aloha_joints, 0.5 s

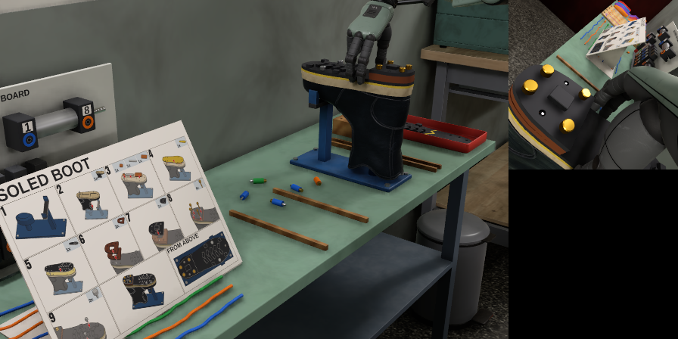R joints -32 58 37 36 -105 -109, 576 439 1050, 4 6 -100, -83 56 0, 84, tips 20 5 149, 31 107 150, 9 108 150, -14 52 67. Torso joints 762. Base. Camera -1047 582 1453, 92 8 -38, 8 -100 0
[-0.556, 1.007, 0.640, 0.635, -1.831, -1.909, 0.73, 0.020, 0.005, 0.149, 0.031, 0.107, 0.150, 0.009, 0.108, 0.150, -0.014, 0.052, 0.067, 0.762, 0.000, 0.000, 0.000]

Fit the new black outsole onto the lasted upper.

[-0.557, 1.003, 0.721, 0.648, -1.892, -1.860, 0.91, 0.020, -0.007, 0.149, 0.031, 0.118, 0.150, 0.009, 0.119, 0.150, -0.014, 0.051, 0.074, 0.762, 0.000, 0.000, 0.000]
